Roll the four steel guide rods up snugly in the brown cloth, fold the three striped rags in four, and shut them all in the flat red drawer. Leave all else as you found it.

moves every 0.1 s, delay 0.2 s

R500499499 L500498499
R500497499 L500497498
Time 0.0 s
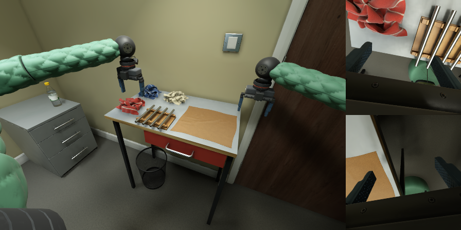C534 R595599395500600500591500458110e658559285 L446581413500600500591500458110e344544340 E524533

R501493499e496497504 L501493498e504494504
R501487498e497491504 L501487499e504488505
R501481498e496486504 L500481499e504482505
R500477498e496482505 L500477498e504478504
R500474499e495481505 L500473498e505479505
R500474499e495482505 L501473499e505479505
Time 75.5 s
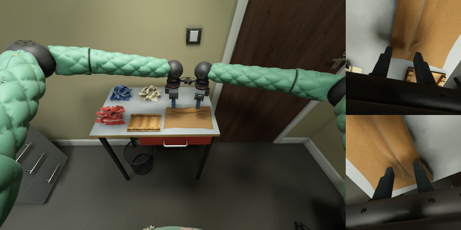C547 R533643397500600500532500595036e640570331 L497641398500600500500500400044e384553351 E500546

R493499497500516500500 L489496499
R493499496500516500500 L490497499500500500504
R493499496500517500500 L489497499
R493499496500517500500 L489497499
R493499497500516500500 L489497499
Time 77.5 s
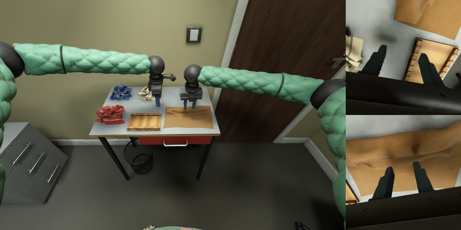C547 R520646391500600500600500504036e633578335 L477636398500600500500500400060e368548343 E500546

R500498499500500500500
R500498499
hold
hold
L500499499
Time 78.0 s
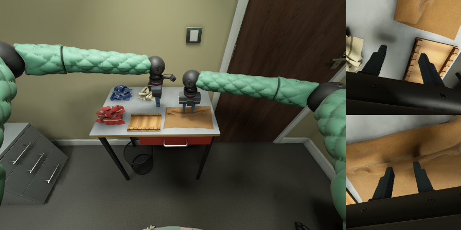C547 R519649391500600500600500500036e632580335 L477637398500600500500500400060e368548343 E500546

R500499500
L501499499
hold
L500499499
hold
R500499499
R500501499
R500502498
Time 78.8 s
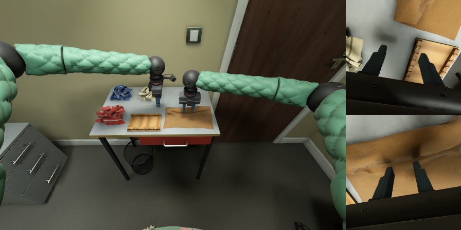C547 R519650391500600500600500500036e632580335 L477637398500600500500500400060e368549343 E500546

R500503498
R500503499
R500503499
R500502499
R500502499
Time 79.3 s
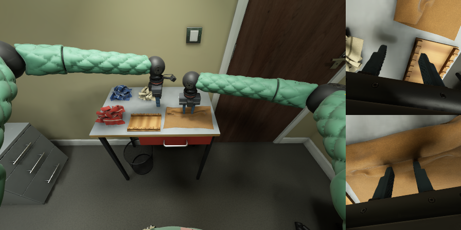C547 R519652391500600500600500500036e632581335 L477637398500600500500500400060e368549343 E500546

R500503499
R500503499
R500503499
R500502498
R500502498
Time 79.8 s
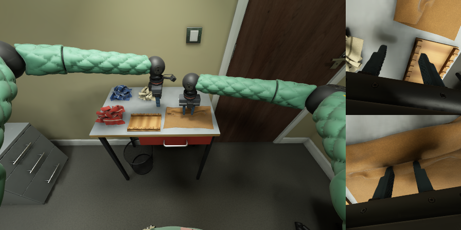C547 R519654391500600500600500500036e632582335 L477637398500600500500500400060e368549343 E500546

R500502499
R500503499
R500503499
R500502499
R500498499
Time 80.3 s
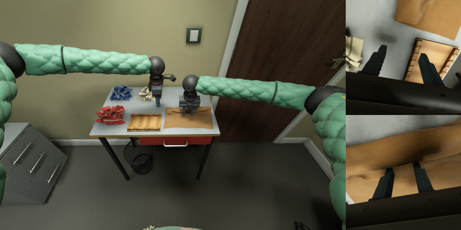C547 R519656391500600500600500500036e632583335 L477637398500600500500500400060e368549343 E500546

hold
hold
R500499499
hold
hold
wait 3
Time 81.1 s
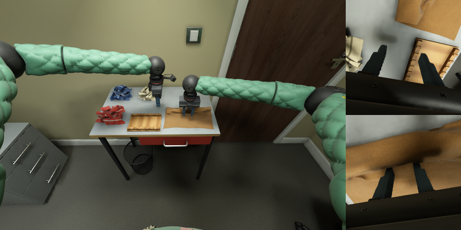C547 R520656391500600500600500500036e632584335 L477637398500600500500500400060e368549343 E500546

R500500499
hold
R500499499
R500499499500500500492
hold
R500500499
hold
R500499499500500500494
hold
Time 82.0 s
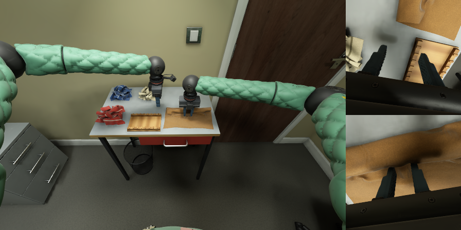C547 R520656391500600500600500500028e632584335 L477637398500600500500500400060e368549343 E500546

R500499499500500500494
R500500499
R500500499500500500494
R500499499
R499499499500500500497
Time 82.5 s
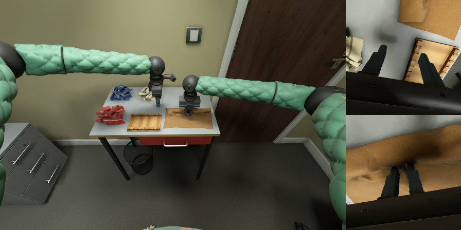C547 R520656391500600500600500500011e632584335 L477637398500600500500500400060e368549343 E500546

hold
R500499499501500500495
hold
R500500499500500500500
hold
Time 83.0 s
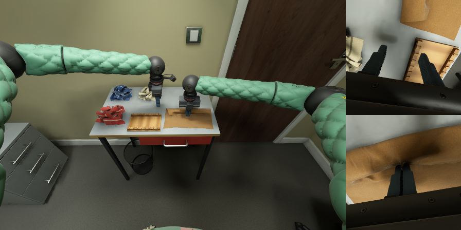C547 R520656391500600500600500500002e632584335 L477637398500600500500500400060e368549343 E500546

hold
R500499499
hold
hold
hold
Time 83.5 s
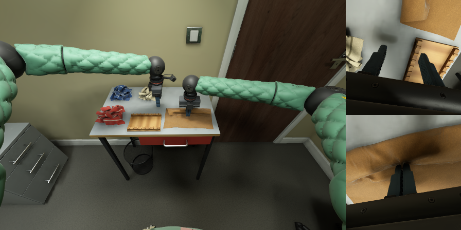C547 R520656391500600500600500500002e632584335 L477637398500600500500500400060e368549343 E500546

R500488499
R499478500499500500500
R499475504496500500500
R499479508493500500500
R500480511491500500500
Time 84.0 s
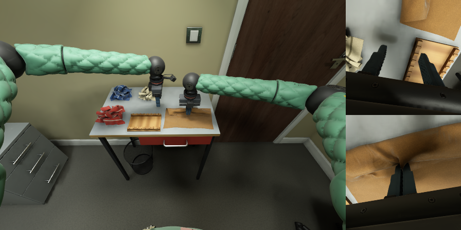C547 R519651391500600499600500500002e632581335 L477637398500600500500500400060e368549343 E500546

R500482512491500500500
R499486514491500500500
R499490517491500499500
R500492519492500499500e478498513
R500493518493500500500e479498512
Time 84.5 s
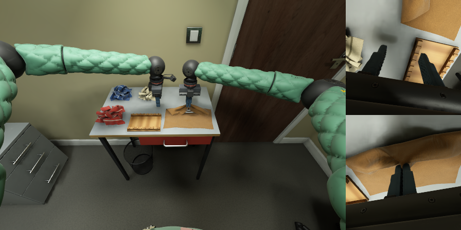C547 R519642398500598482600500500002e625579340 L477637398500600500500500400060e368549343 E500546

R500494511496500500500
hold
hold
hold
hold
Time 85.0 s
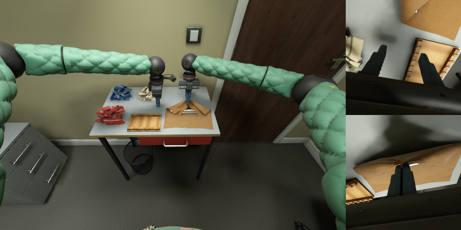C547 R519640404500597474600500500002e621577343 L477637398500600500500500400060e368548343 E500546

hold
hold
hold
hold
hold
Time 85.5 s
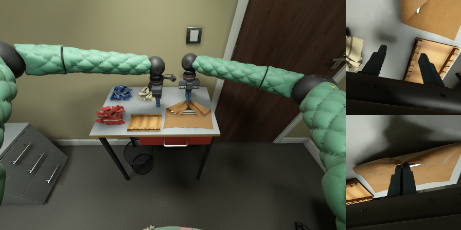C547 R519640404500597474600500500002e621577343 L477637398500600500500500400060e368549343 E500546

hold
hold
hold
R501502491504500500500
R501506482509500500500
R501507478511500501500
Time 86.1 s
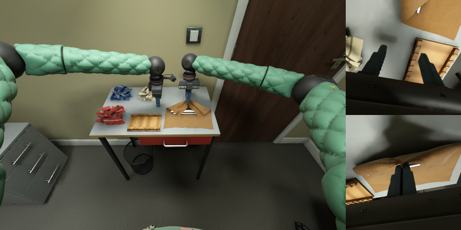C547 R519640404500597475600500500002e622577342 L477637398500600500500500400060e368549343 E500546

R500507478510500501500
R500509481508500500500
R500513482508500500500
R499514483507500500500
R500513483506500500500e504506496
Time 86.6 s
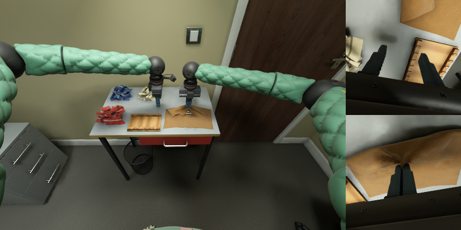C547 R520646394500600493600500500002e631580337 L477637398500600500500500400060e368549343 E500546

R500511487504500500500
R500510491
R500510493
R500509494500500500518
R500505496
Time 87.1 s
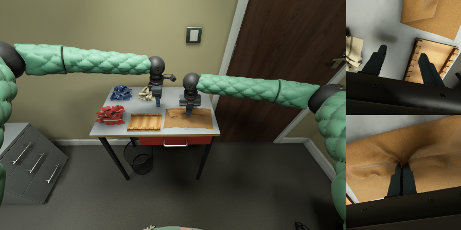C547 R520653387500600500600500500002e633582334 L477637398500600500500500400060e368549343 E500546

hold
hold
R499498499500500500520
hold
R500499499
